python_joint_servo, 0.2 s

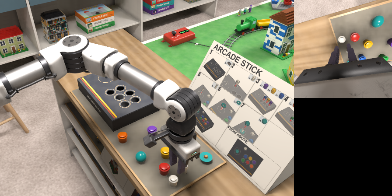R joints -2 96 92 86 84 88 104, 669 -380 89, 0 0 -100, 14 99 0, 25. Torso joints 580. Camera 252 -716 773, 51 57 -64, 74 -67 0
arm.servo_j([-0.029, 1.680, 1.607, 1.506, 1.459, 1.540, 1.811])
arm.gripper.move(0.025)
torso.move(0.580)

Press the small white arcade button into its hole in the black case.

arm.servo_j([-0.031, 1.672, 1.614, 1.514, 1.467, 1.530, 1.805])
